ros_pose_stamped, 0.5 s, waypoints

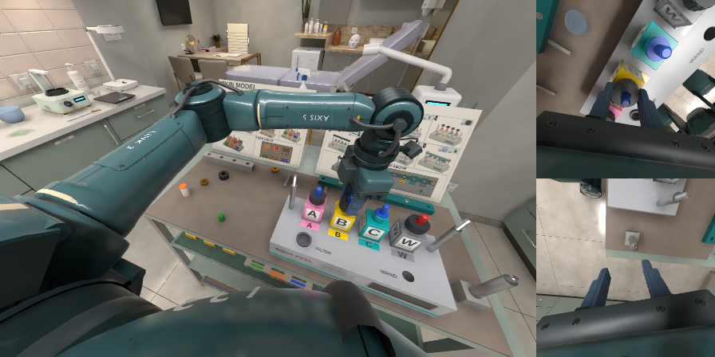R 350 -353 225, 0 0 -100, 94 33 0, 49. L 417 -50 159, 0 0 -100, -94 -34 0, 37. Base. Camera 107 30 478, 68 26 -68, 36 -93 0
right_pose: {position: {x: 0.3500, y: -0.3526, z: 0.2252}, orientation: {x: 0.577, y: 0.817, z: 0.001, w: 0.002}}
right_gripper: {position: 0.0492}
left_pose: {position: {x: 0.4170, y: -0.0496, z: 0.1589}, orientation: {x: 0.818, y: -0.576, z: 0.000, w: 0.001}}
left_gripper: {position: 0.0369}
base: {forward: 0.0000, left: 0.0000, turn_left: 0.000}

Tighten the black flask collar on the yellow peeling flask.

right_pose: {position: {x: 0.3502, y: -0.3526, z: 0.2255}, orientation: {x: 0.577, y: 0.817, z: 0.001, w: 0.002}}
left_pose: {position: {x: 0.4177, y: -0.0494, z: 0.1588}, orientation: {x: 0.817, y: -0.577, z: 0.001, w: -0.001}}
left_gripper: {position: 0.0519}
base: {forward: 0.0000, left: -0.0001, turn_left: 0.000}
